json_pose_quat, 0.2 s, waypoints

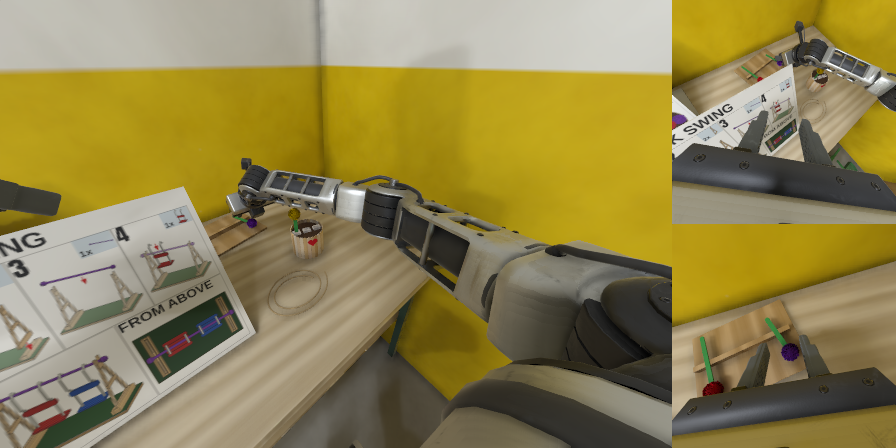R 727 -131 856, 71 6 -70, 9 -100 0, 42. L 409 99 1119, 54 -46 -71, -65 -76 0, 44. Base. Camera 113 -47 1217, 68 -44 -59, -54 -84 0
{"right": {"position": [0.727, -0.131, 0.856], "rotation": [0.016, -0.921, -0.044, -0.388], "gripper": 0.042}, "left": {"position": [0.409, 0.099, 1.119], "rotation": [0.133, 0.868, -0.318, 0.358], "gripper": 0.044}, "base": [0.000, 0.000, 0.000]}

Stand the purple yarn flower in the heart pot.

{"right": {"position": [0.727, -0.130, 0.851], "rotation": [0.018, -0.920, -0.042, -0.389]}}
